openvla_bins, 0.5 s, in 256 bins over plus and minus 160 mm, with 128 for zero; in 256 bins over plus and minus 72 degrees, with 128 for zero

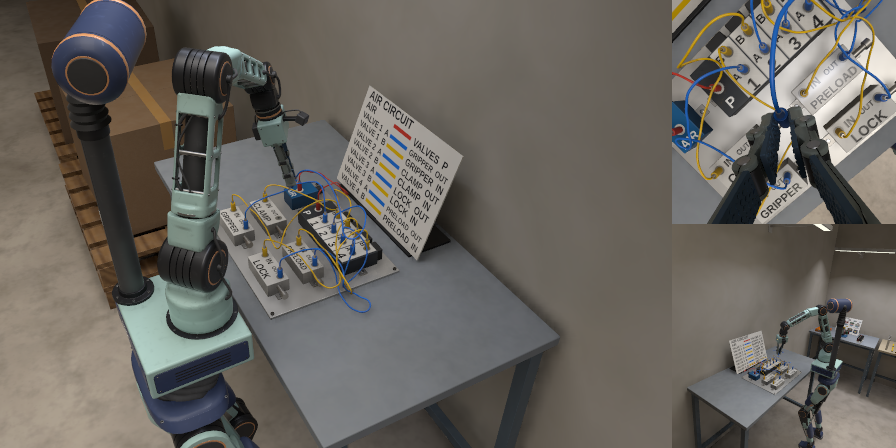R -119 -123 1674, 22 78 59, 0 60 -80, 12. Base. Camera 1161, 1 -79 -61

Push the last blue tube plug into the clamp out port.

71 106 195 121 177 132 1 128 128 128
